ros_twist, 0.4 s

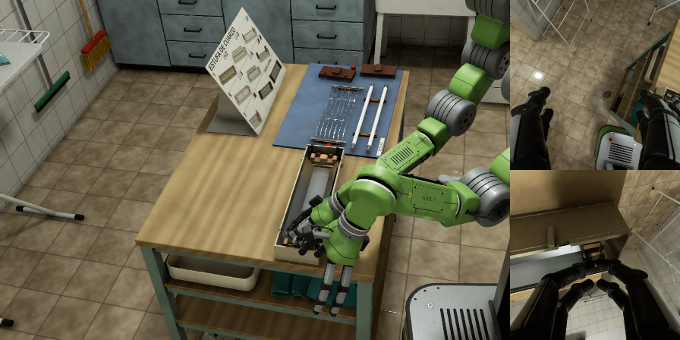R 572 86 65, 73 2 -69, 17 96 21, 0, tips 16 -7 145, 18 9 147, -18 10 147, -18 -10 147. L 502 399 275, 43 8 -90, 21 -98 1, 126, tips 18 74 147, 18 -74 147, -18 -74 147, -18 74 147. Base. Camera 464 1169 1246, 13 -75 -65, -99 -9 -10

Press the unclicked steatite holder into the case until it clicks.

right_twist: {linear: {x: -0.002, y: -0.003, z: -0.013}, angular: {x: -0.01, y: -0.01, z: 0.00}}
right_gripper: {position: 0.005}
right_thumb: {thumb_x: -0.001, thumb_y: -0.006, thumb_z: 0.003}
right_index: {index_x: 0.000, index_y: 0.000, index_z: 0.000}
right_middle: {middle_x: 0.000, middle_y: 0.000, middle_z: 0.000}
right_ring: {ring_x: 0.000, ring_y: 0.000, ring_z: 0.000}
left_twist: {linear: {x: -0.001, y: -0.001, z: 0.001}, angular: {x: 0.00, y: 0.00, z: 0.00}}
left_gripper: {position: 0.126}
left_thumb: {thumb_x: 0.000, thumb_y: 0.000, thumb_z: 0.000}
left_index: {index_x: 0.000, index_y: 0.000, index_z: 0.000}
left_middle: {middle_x: 0.000, middle_y: 0.000, middle_z: 0.000}
left_ring: {ring_x: 0.000, ring_y: 0.000, ring_z: 0.000}
cmd_vel: {linear: {x: 0.000, y: 0.000}, angular: {z: 0.000}}
